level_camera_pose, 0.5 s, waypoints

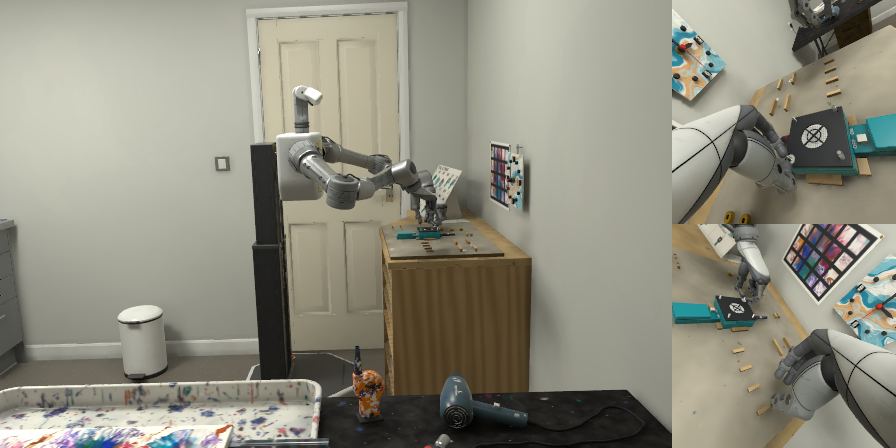R 332 414 2233, 0 100 0, 83 0 55, 21, tips 16 32 134, 26 69 136, 7 69 136, -11 43 71. L 430 497 2521, 2 100 -5, -47 5 88, 0, tips 18 -40 122, 19 -63 124, 7 -47 73, -11 -44 65. Base. Camera 1437, -1 18 98, 100 4 0
R583603808500600500583500555021t500500500i500500500m500500500r500500500 L607624880502600495453505588000t500500500i500500500m500500500r500500500 B500500500

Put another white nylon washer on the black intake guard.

R583604808500600500583500555021t500500501 L607624880502600495453506588006t499504500i499496500m500501506r500501505
